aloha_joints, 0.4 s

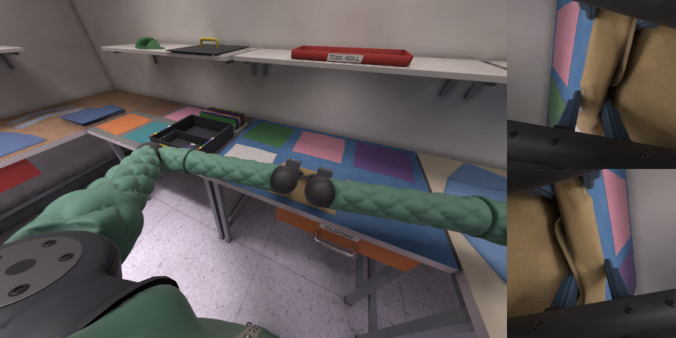R joints 78 33 -97 129 14 -96 9, 692 -14 794, 86 -4 -50, 50 -2 87, 38. L joints 65 45 -83 133 10 -86 -7, 697 95 795, 86 -4 -50, -50 3 -87, 31. Torso joints 500. Base. Camera 139 35 1267, 69 31 -65, 41 -91 0
[1.143, 0.787, -1.453, 2.325, 0.176, -1.507, -0.114, 0.28, 1.367, 0.573, -1.694, 2.253, 0.250, -1.683, 0.150, 0.34, 0.500, 0.000, 0.000, 0.000]

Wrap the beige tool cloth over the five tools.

[1.142, 0.787, -1.452, 2.326, 0.174, -1.507, -0.112, 0.24, 1.367, 0.571, -1.692, 2.252, 0.253, -1.690, 0.151, 0.32, 0.500, 0.000, 0.000, 0.000]
